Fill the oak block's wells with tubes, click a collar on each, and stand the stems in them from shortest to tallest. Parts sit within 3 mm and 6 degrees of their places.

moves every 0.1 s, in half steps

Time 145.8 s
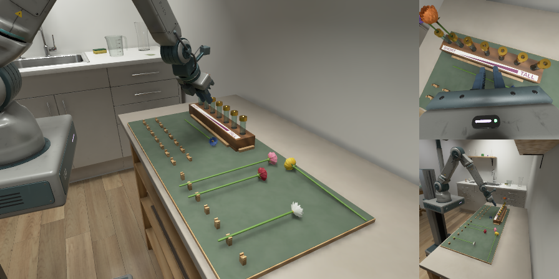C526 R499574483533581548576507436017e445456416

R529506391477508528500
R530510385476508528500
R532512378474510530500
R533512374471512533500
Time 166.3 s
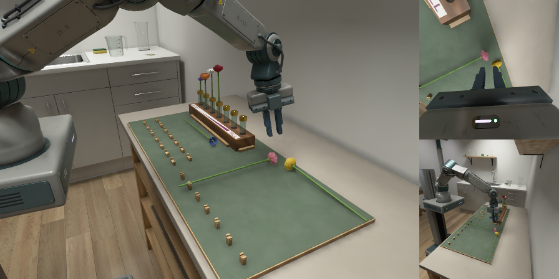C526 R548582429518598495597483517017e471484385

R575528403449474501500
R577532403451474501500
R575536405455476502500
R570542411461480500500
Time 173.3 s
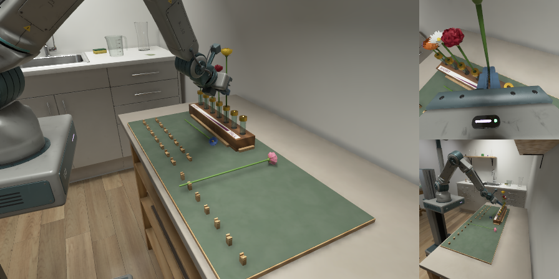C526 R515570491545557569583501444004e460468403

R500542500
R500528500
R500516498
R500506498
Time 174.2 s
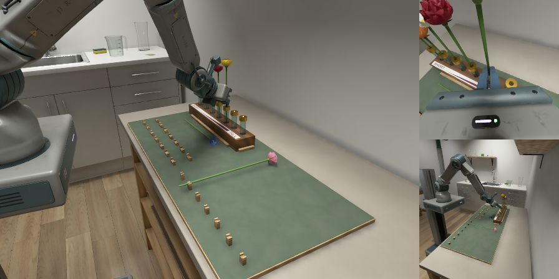C526 R515577491545557568583501444004e464472405

hold
hold
R500500498
R493494489
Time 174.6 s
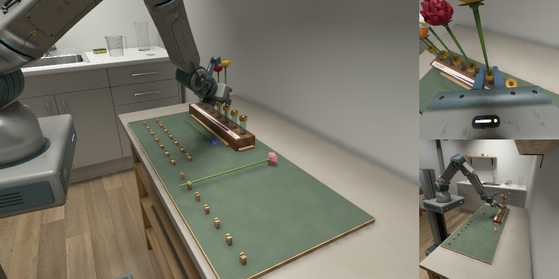C526 R515577491545557568583501444017e463472405

R485488479500502502500
R471486472502514516500
R461488472501530533500
R458498485502542545500
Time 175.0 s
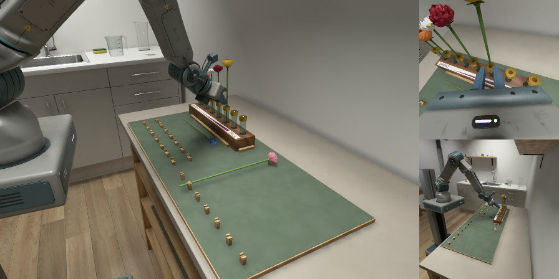C526 R511575486545560565578508438017e458466404

R455510502504548552500
R460518513503552559500
R465522516503554559500
R469522517503554559500
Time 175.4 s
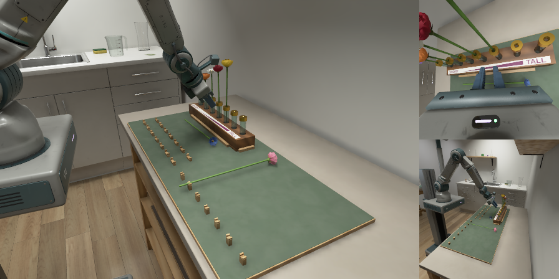C526 R501578487538579549536536414017e450460414

R471524517503554561500
R473522518505556560500
R473524518505556558500
R473526518503554559500
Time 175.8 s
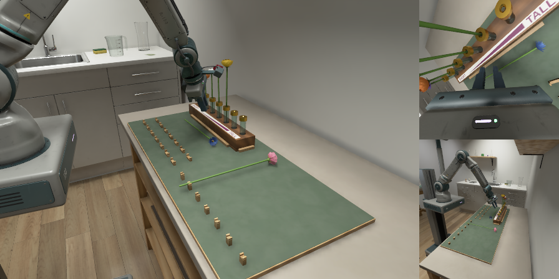C526 R495583491518590540480543412017e445461427

R475528518503554561500
R475530518503556561500
R475534518503554561500
R476538520505552558500
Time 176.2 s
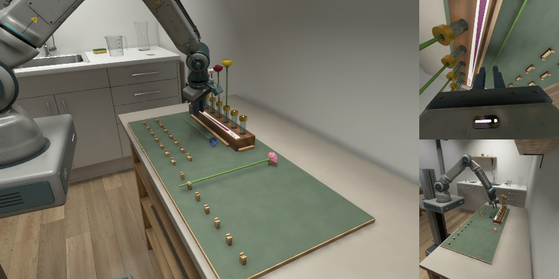C526 R489590495492592540431524431017e448469436

R480540519504550554500
R485534516503538540500
R490524510501524524500
R495512503503512512500
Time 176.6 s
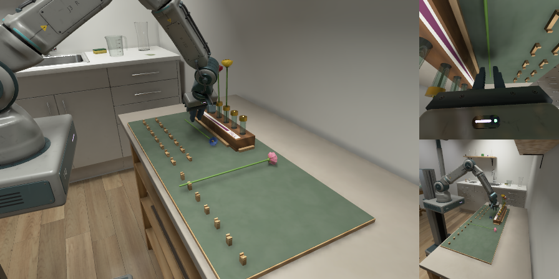C526 R486597499477586546411500455017e455478438

hold
hold
hold
R497514505
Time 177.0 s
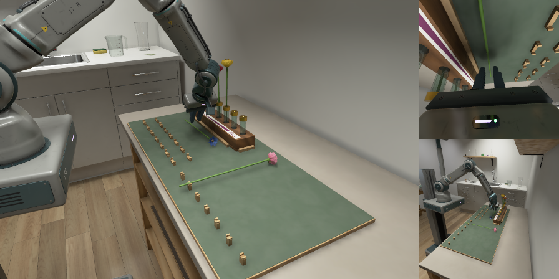C526 R486597499477585547410499457017e455478437

R495528507
R496532509
R498530509
R497522505
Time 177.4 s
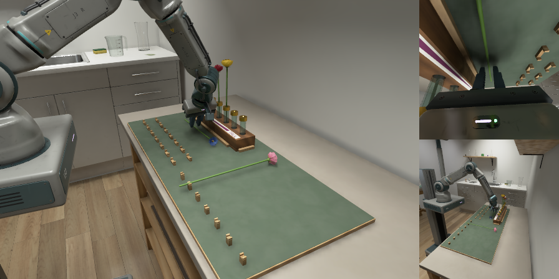C526 R485603500477585547410499457017e457483439

R497514503
R498506502
hold
hold
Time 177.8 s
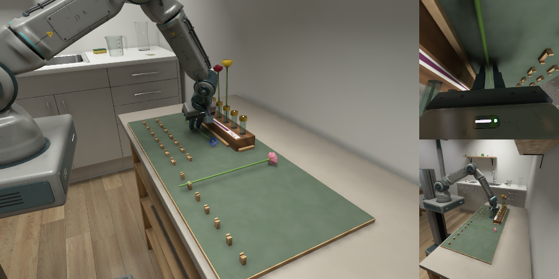C526 R485606501477585547410499457017e458484439

hold
R500500498500500500483
hold
hold
hold
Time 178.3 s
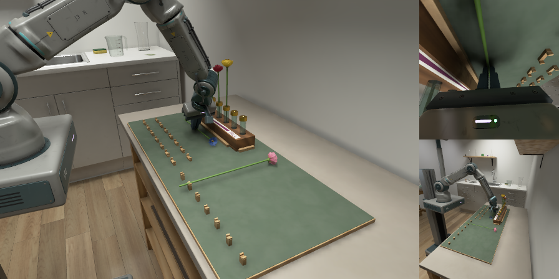C526 R484606501477585547410499457003e458484439

R500492500
R500480500498498498500
R501458494495490487500
R501436485490478474500
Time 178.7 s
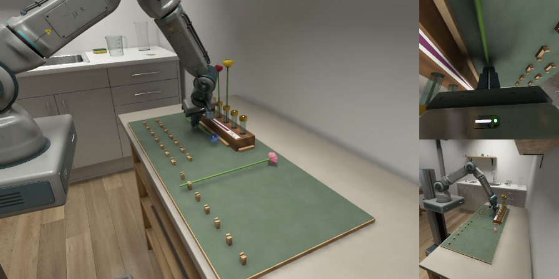C526 R485603501477586546411500455003e455480439

R507418476485468460500
R514410470482460449500
R522412469481454443500
R528416467478452439500
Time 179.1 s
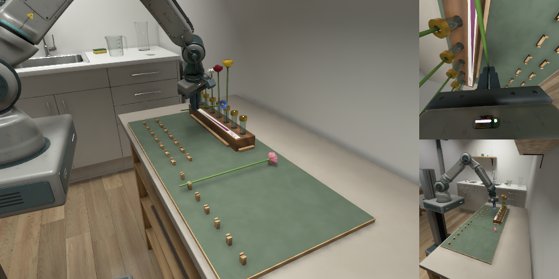C526 R488583495500595531433523430003e438463439

R533424466476450438500
R538428467478450437500
R542432466478452439500
R546434467478452437500
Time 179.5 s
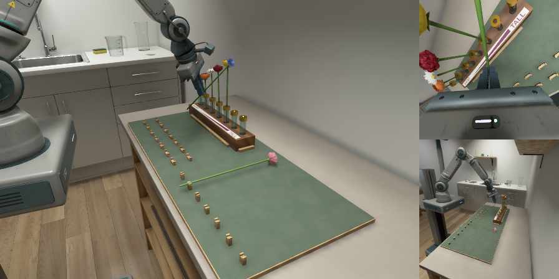C526 R496567487534591522477531408003e422453438

R552436468478452437500
R562438468478452439500
R575446467481454441500
R584460471481456443500
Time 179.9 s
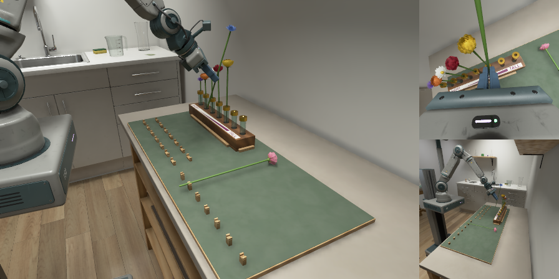C526 R507555482560575526519519404003e414449438

R578478481484464454500
R557500491490478472500
R533510499497488484500
hold
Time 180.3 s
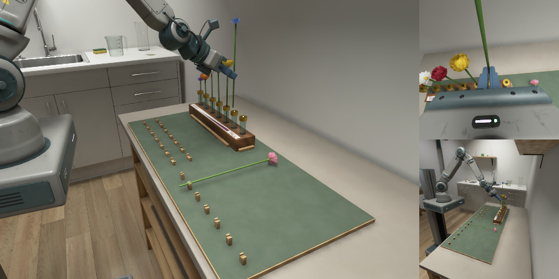C526 R521552478572559535543500410003e420453441

R502502502
hold
hold
hold
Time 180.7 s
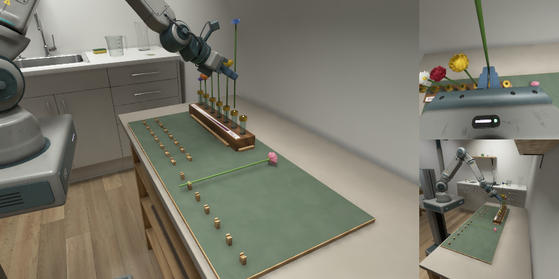C526 R522553478573558536544500410003e420454441

R500506498500502500509
R500514498
R498526500
R498534498
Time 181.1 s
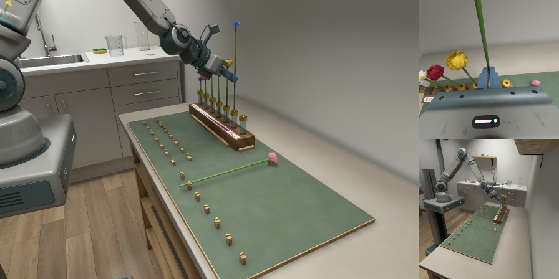C526 R521556478573558535543500410004e421455443

R500546500
R500558500
R500564500
R500562498
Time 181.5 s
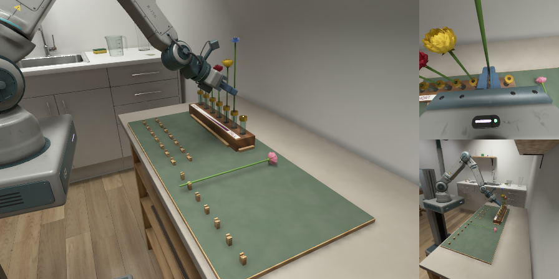C526 R521567478573558535544500410004e425462449

R500552498
R500542500
R500528500
R500516500
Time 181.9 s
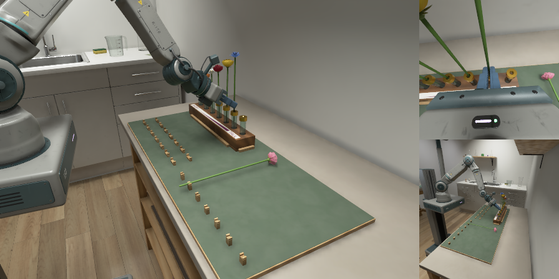C526 R521577478573558535544500410004e429469454

R500506500
hold
hold
hold
R500500500500500500513
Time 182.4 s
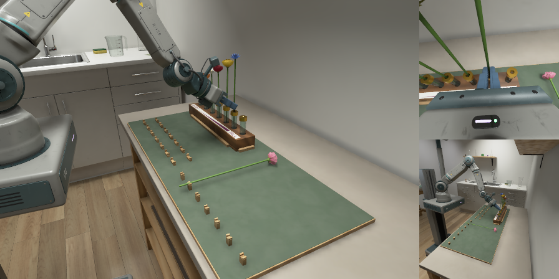C526 R521577478573558535544500410004e429469454

hold
hold
hold
R493496497
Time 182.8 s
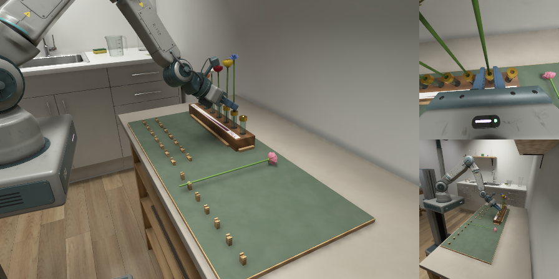C526 R521578478573558535543500410017e429469455

R484492491e484492502
R468486476497500505500
R454480459492500518500
R454482441486500530500
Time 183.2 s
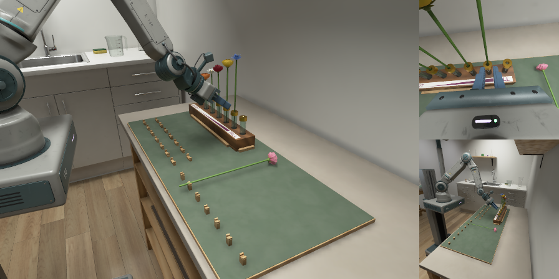C526 R514574472568566533543500410017e426463450

R465494428482500539500
R478504431480500539500
R489504443483498533500
R494504454486498528500
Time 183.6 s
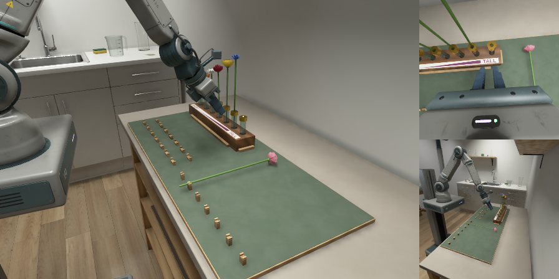C526 R509575459548584523544500410017e432453428

R498506462489500523500
R498508462487500523500
R496510462486500528500
R495512452483500535500
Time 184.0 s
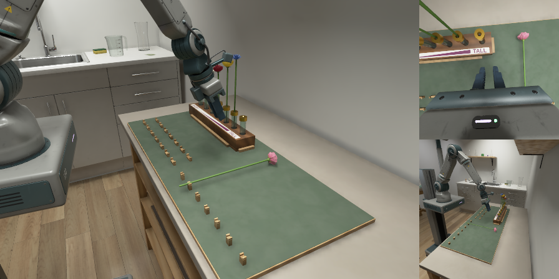C526 R508576450531594514544499410017e442453410

R497518439481500543500
R495522433478500550500
R495526430475500555500
R494530426473500555500
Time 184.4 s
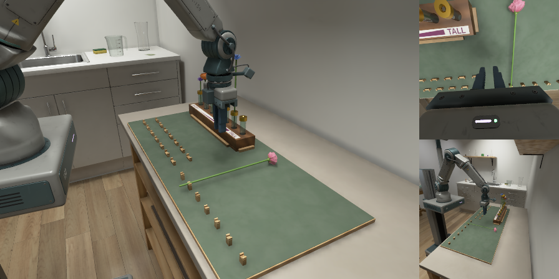C526 R508580438500600500544500410017e455462398

R495534421471500556500e571580486
R496542417471500556500
R495552415473500555500
R493550430477500544500
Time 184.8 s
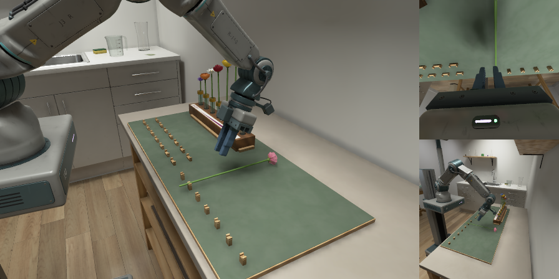C526 R507591418456587479544501410017e470481396

R492542455484500528500
R493526477491500514500
hold
hold
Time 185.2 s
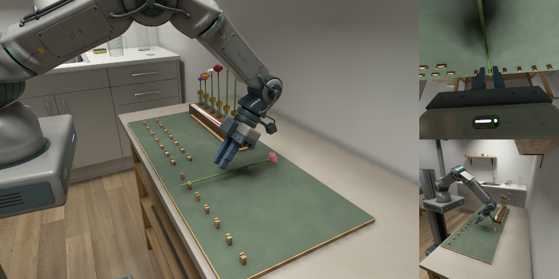C526 R506596414448581474544500410017e475491397

R500500500500500500500
R500500500
hold
R498506498
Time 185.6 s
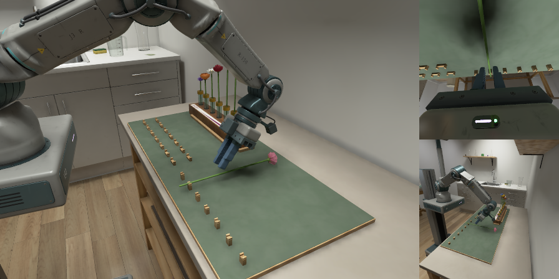C526 R506596414448581474544500410017e475492397

R493520497
R491532496
R491532496
R493526497
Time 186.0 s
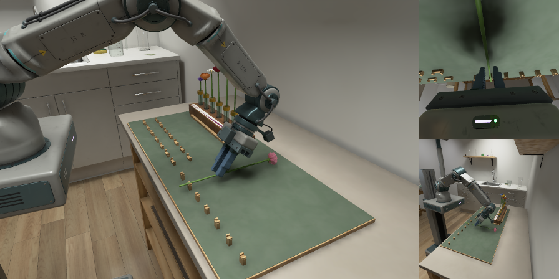C526 R504602413448581474544500410017e476494397

R495518497
R498510498
R498504500
hold
hold
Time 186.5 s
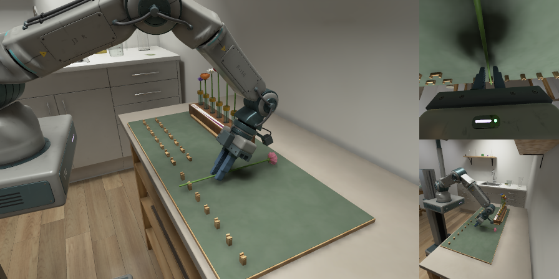C526 R503604413448581474544500410017e477495398

hold
R500500500500500500483
hold
hold
hold
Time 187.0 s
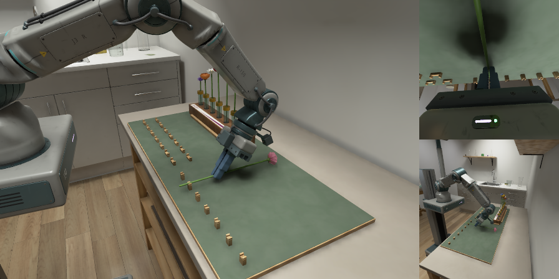C526 R503604413448581474544500410003e477495398

R500492500
R500480500502500498500
R503460505506498490500
R508438517514496480500
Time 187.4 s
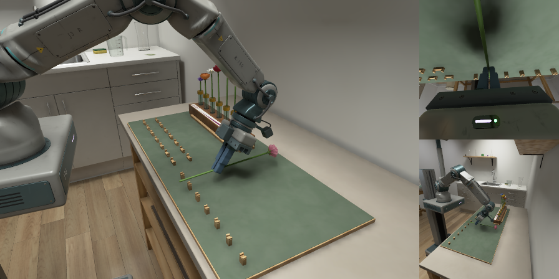C526 R504598414452585477545501411003e475491397

R513422532522496469500
R521412547528494459500e436396469
R528410559534492449500
R531416565537492445500
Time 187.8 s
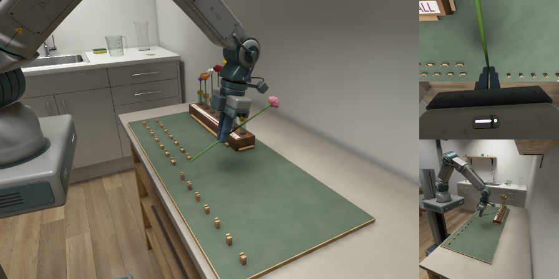C526 R509579425484599495551504414003e462469391

R531422567539492444500
R532428569537492447500
R534434568537492447500
R534438570537492447500
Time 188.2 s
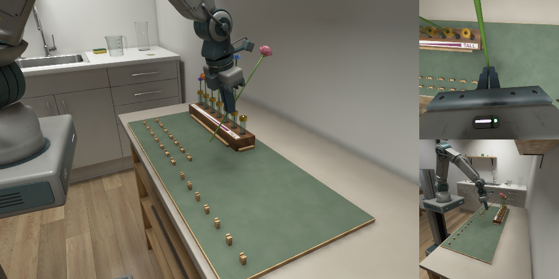C526 R516564440523595523558506419003e447454387

R535440574535492447500
R536444580535492447500
R540450587534492449500
R541460591531492454500
